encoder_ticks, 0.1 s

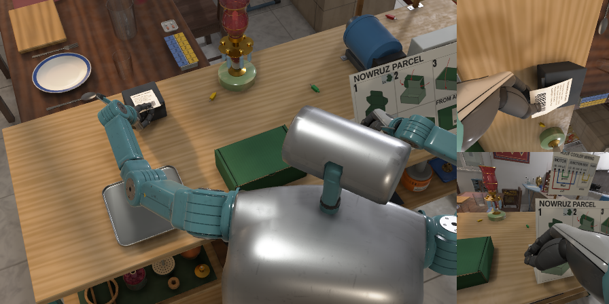R joints 74 49 -78 115 48 -50 86, 513 -89 183, 1 57 -82, 100 -1 0, 0, tips 15 41 124, 21 51 126, 4 49 125. L joints 41 41 10 49 59 -69 126, 604 568 101, 94 -29 -19, 19 -6 98, 0, tips 16 -41 124, 21 -52 125, 4 -51 125. Torso joints 346. Base. Camera -532 58 1367, 61 14 -78, 17 -98 -4
2891,2606,1165,3355,2599,1481,3032,0,15,41,124,21,51,126,4,49,125,2514,2519,2159,2605,2714,1264,3482,0,16,-41,124,21,-52,125,4,-51,125,346,0,0,2048

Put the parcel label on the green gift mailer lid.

2891,2607,1165,3356,2598,1481,3033,0,15,45,123,21,48,124,4,49,125,2458,2540,2185,2745,2718,1205,3571,0,17,-54,119,20,-41,121,4,-47,123,346,0,0,2048
